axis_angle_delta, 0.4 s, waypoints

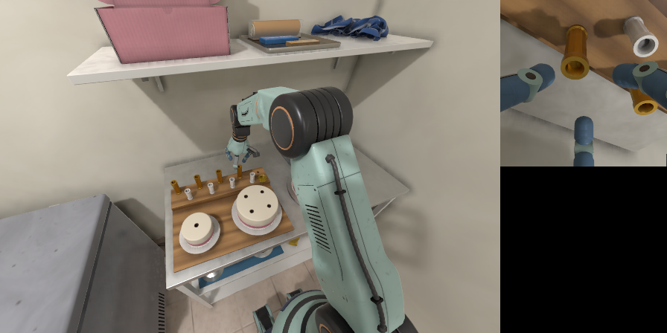R 596 39 148, 13 9 -99, -7 99 9, 54, tips 0 -35 147, 30 17 146, -30 18 146. Base. Head -21 45. Camera 48 181 683, 66 -25 -71, -36 -93 0

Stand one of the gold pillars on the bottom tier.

position: 0.0 -0.2 -0.5; rotation: -0.29 -0.06 0.95 0.2; gripper: 5.3; thumb: 0.0 0.3 0.0; index: -0.2 -0.1 0.0; middle: 0.1 -0.1 0.0
